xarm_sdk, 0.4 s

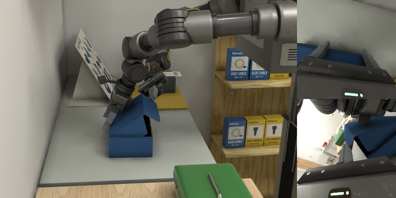R 474 -22 1016, 11 98 -14, 77 -17 -61, 0. L 644 23 947, 46 -2 -89, -5 -100 0, 100. Camera 644 1407 1515, -10 -94 -33, -99 10 1
right.set_servo_cartesian([474.5, -21.9, 1016.3, -102.5, -51.1, 3.3])
right.set_gripper_position(0)
left.set_servo_cartesian([643.6, 23.0, 946.8, 179.9, -27.7, -2.5])
left.set_gripper_position(775)

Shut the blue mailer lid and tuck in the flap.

right.set_servo_cartesian([495.9, -23.2, 991.5, -102.7, -51.2, -0.5])
left.set_servo_cartesian([643.9, 22.8, 946.8, 179.9, -27.8, -2.6])
